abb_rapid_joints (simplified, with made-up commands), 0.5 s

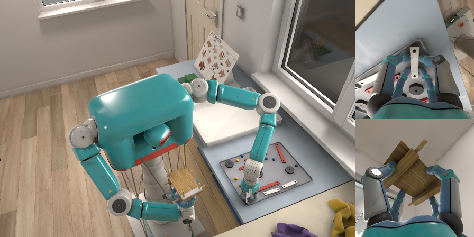R joints 43 1 -65 59 39 104 118, 384 -1 303, -1 0 100, 100 0 1, 93, tips 0 -53 123, 39 0 123, 0 53 123, -41 0 124. L joints 65 63 -92 103 -103 60 -29, 418 314 17, 1 0 -100, 7 -100 0, 27, tips 0 20 124, 21 0 124, 0 -21 123, -21 0 123. Torso joints 472. Base. Camera 919 -254 1203, -66 31 -68, 48 88 -6
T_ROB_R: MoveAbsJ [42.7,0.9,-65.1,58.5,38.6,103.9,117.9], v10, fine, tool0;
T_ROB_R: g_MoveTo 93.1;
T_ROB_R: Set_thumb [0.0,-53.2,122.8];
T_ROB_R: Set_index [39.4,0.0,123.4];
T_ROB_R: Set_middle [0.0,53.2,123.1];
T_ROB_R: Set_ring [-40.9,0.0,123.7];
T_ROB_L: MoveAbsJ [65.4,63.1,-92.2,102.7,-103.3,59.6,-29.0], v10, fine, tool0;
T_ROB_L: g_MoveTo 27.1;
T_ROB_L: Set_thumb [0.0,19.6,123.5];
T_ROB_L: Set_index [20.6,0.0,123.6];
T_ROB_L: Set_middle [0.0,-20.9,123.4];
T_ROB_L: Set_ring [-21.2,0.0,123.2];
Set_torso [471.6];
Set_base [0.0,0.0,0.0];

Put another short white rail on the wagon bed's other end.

T_ROB_R: MoveAbsJ [42.8,0.9,-65.0,58.5,38.7,103.9,117.9], v10, fine, tool0;
T_ROB_R: g_MoveTo 78.4;
T_ROB_R: Set_thumb [0.0,-12.3,112.1];
T_ROB_R: Set_index [-9.6,2.0,93.4];
T_ROB_R: Set_middle [0.0,-0.7,103.1];
T_ROB_R: Set_ring [9.2,2.0,94.7];
T_ROB_L: MoveAbsJ [65.2,62.9,-92.4,102.4,-103.7,59.5,-28.9], v10, fine, tool0;
T_ROB_L: g_MoveTo 6.6;
T_ROB_L: Set_thumb [0.0,8.6,119.2];
T_ROB_L: Set_index [5.8,0.0,117.2];
T_ROB_L: Set_middle [0.0,-6.5,117.6];
T_ROB_L: Set_ring [-7.3,0.0,117.8];
Set_base [-0.1,0.0,0.0];
